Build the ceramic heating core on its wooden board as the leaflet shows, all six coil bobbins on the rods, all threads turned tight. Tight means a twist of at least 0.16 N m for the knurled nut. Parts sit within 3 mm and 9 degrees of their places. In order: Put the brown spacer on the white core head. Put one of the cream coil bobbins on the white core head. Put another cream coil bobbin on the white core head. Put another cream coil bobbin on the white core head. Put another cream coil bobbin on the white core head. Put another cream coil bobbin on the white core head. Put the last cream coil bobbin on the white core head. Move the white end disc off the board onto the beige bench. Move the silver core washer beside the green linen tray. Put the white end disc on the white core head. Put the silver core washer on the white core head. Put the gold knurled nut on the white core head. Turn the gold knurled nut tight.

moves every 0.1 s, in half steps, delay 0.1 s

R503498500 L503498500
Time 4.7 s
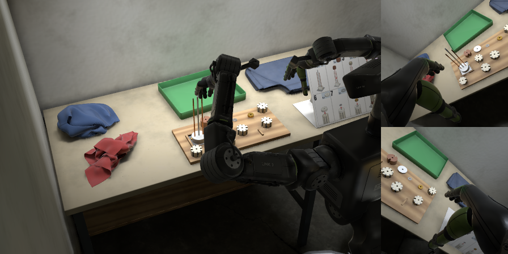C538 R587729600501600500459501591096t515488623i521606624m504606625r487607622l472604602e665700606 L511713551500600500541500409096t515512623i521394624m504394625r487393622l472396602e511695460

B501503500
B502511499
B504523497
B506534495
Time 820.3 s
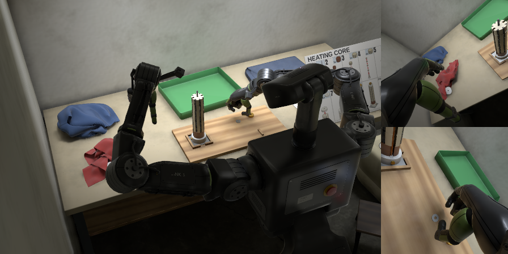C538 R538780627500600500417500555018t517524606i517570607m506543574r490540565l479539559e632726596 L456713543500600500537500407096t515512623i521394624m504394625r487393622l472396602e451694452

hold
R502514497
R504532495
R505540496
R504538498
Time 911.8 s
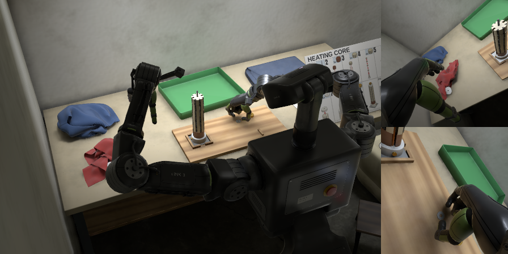C538 R538789627500600500417500555018t517524607i517570608m507543574r490540566l478539559e632730596 L456713544500600500537500407096t515512623i521394624m504394625r487393622l472396602e451694452

R503508500
hold
hold
hold
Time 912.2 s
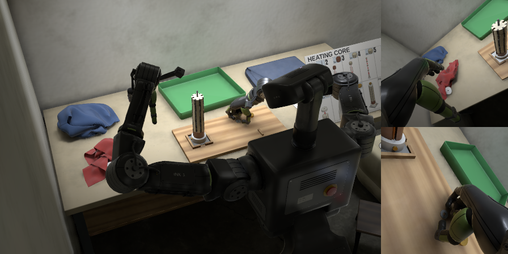C538 R538791627500600500417500555018t517524607i517570608m507543574r490540566l478539559e632730596 L456713544500600500537500407096t515512623i521394624m504394625r487393622l472396602e451694452

Rt500505500i500495500
hold
Ri501495500
Ri501495500
Ri501495500
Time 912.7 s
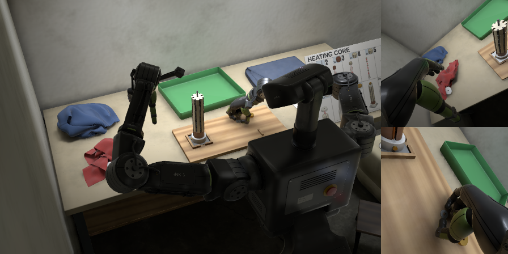C538 R538791627500600500417500555011t517529607i518565608m507543574r490540566l478539559e632730596 L456713544500600500537500407096t515512623i521394624m504394625r487393622l472396602e451694452

Rt500497500i500495500
Rt500496500i500495500
Ri500495500
Ri501495500
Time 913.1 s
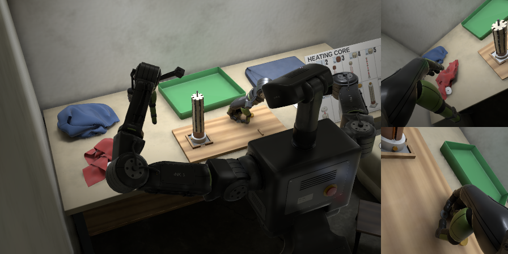C538 R538791627500600500417500555010t517526607i518558608m507543574r490540566l478539559e632730596 L456713544500600500537500407096t515512623i521394624m504394625r487393622l472396602e451694452

Ri501495500
Ri501495500
Rt500502499i500499499
Rt500505499i500497498m500500498r500500498l500500498
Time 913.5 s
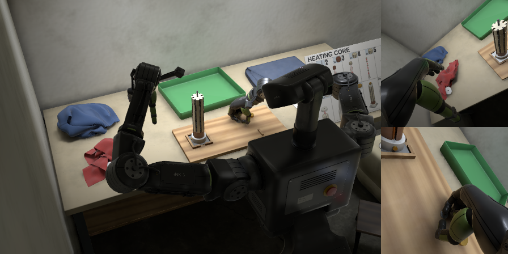C538 R538791627500600500417500555008t517525607i519553608m507543574r490540566l478539559e632730596 L456713544500600500537500407096t515512623i521394624m504394625r487393622l472396602e451694452

Rt500505500i500498500m500500501r500499500l501500500
Rt500504500r500500501
Rt500504501r500500501
Rt500505500l500500501
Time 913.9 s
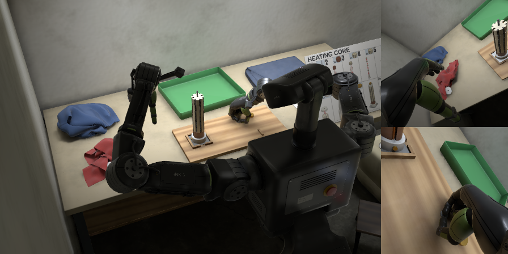C538 R538791627500600500417500555001t517531606i519551608m507543574r490540566l479539559e632730596 L456713544500600500537500407096t515512623i521394624m504394625r487393622l472396602e451694452

Rt500505500
Rt500505500
Rt500505500
Rt500505500
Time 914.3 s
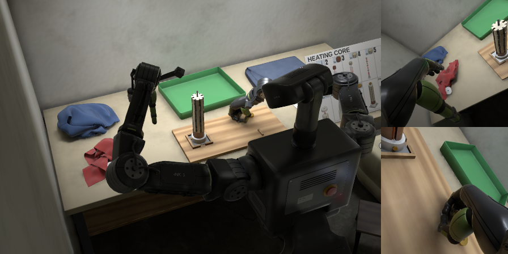C538 R538791627500600500417500555000t517537607i519551608m507543574r490540566l479539560e632730596 L456713544500600500537500407096t515512623i521394624m504394625r487393622l472396602e451694452

Rt500505500
Rt500501499i500499499
R503490500t501498499i500500499
R503478500t500493500i499508500
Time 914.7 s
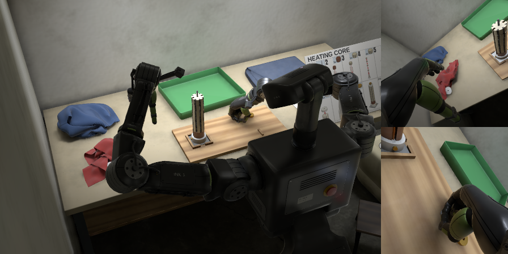C538 R538791627500600500417500555000t517539607i519552608m507543575r490540566l479539560e632730596 L456713544500600500537500407096t515512623i521394624m504394625r487393622l472396602e451694452

R501468498t500488501i498516500
R502462497t499487500i498517500
R502462497
R503464500t500495500
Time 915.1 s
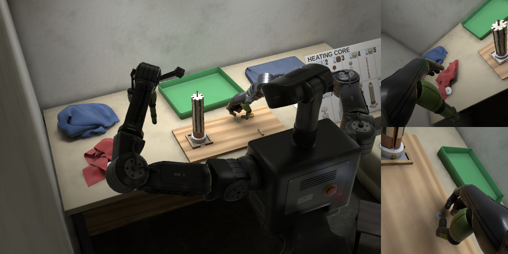C538 R538784627500600500417500555015t517526607i517568608m507543575r490540566l479539560e632727596 L456713543500600500537500407096t515512623i521394624m504394625r487393622l472396602e451694452

R503474500t500498500
R503488500
R501496498
hold
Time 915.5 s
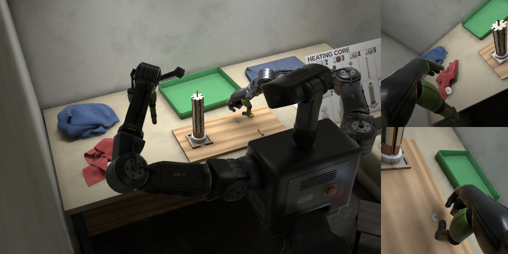C538 R538780627500600500417500555018t517524607i517570608m507543575r490540566l479539560e633726596 L456713544500600500537500407096t515512623i521394624m504394625r487393622l472396602e451694452

hold
R501514498
R501532498
R501540498e496516502
R503538500e497512500
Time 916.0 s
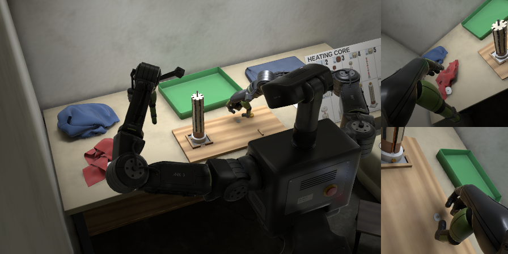C538 R538785627500600500417500555018t517524607i517570608m507543575r490540566l479539560e632728596 L456713543500600500537500407096t515512623i521394624m504394625r487393622l472396602e451694452

R503528500
R504520498
hold
R503500500
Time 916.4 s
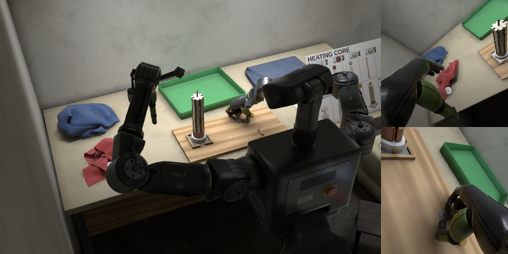C538 R538791627500600500417500555018t517524607i517570608m507543575r490540566l479539560e632730596 L456713544500600500537500407096t515512623i521394624m504394625r487393622l472396602e451694452

hold
hold
Rt501505500i501495500
hold
Ri500495500
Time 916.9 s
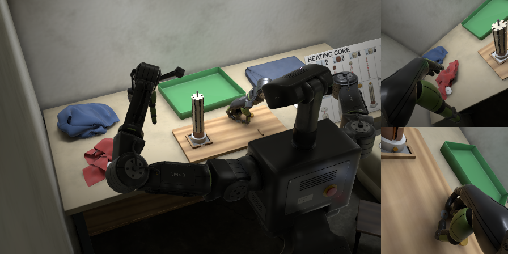C538 R538791627500600500417500555015t517526607i517568608m507543575r490540566l479539560e632730596 L456713544500600500537500407096t515512623i521394624m504394625r487393622l472396602e451694452

Ri500495500
Rt500501500i500495500
Rt500502500i501495500
Rt500503500i501495500
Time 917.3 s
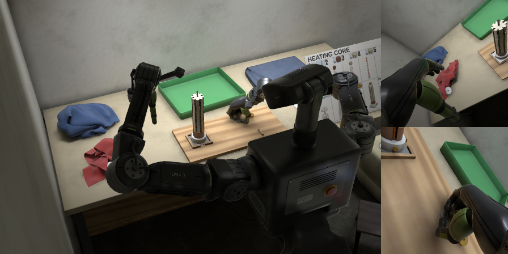C538 R538791627500600500417500555008t518529607i518561608m507543575r490540566l479539560e632730596 L456713544500600500537500407096t515512623i521394624m504394625r487393622l472396602e451694452

Rt500504500i501495500
Rt500504500i501495500
Rt500504500i500495500
Rt500503500i500495500
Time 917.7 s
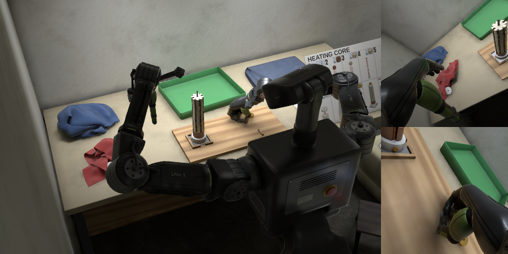C538 R538791627500600500417500555000t518534607i519555608m507543575r490540566l479539560e632730596 L456713544500600500537500407096t515512623i521394624m504394625r487393622l472396602e451694452

Rt500503500
Rt500503500
Rt500504500
Rt500505500
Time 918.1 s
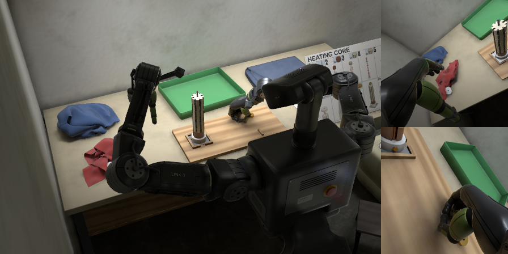C538 R538791627500600500417500555000t518538607i519552608m507543575r490540566l479539560e632730596 L456713544500600500537500407096t515512623i521394624m504394625r487393622l472396602e451694452

Rt500505499
Rt500501499i501498499
Rt500502498i501496498m500500498r500500498l500500498
Rm500500497r500500497
R501496498i500497498r500500498l501500498
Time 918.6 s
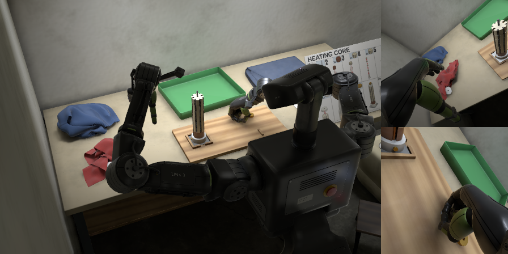C538 R538791627500600500417500555000t518540607i520551608m507543574r490540565l478539559e632730596 L456713544500600500537500407096t515512623i521394624m504394625r487393622l472396602e451694452

R501486498t500498499i499503499
R503472500t499490500i498512500m500500501r500500501l501500501
R503464500t499486500i498516500m499500502r500500502l500500502
R502462497t500488500i498516501
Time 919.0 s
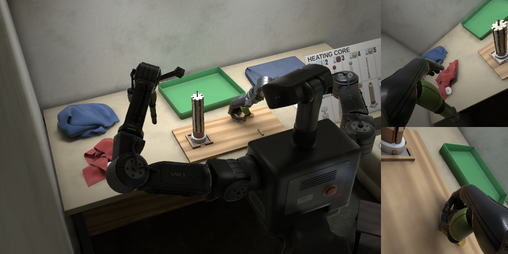C538 R538787627500600500417500555001t517535606i518557607m507543572r490540564l479539558e632728596 L456713544500600500537500407096t515512623i521394624m504394625r487393622l472396602e451694452

R502464497t500492501
R503468500t500496500m500500501
R503480500
hold
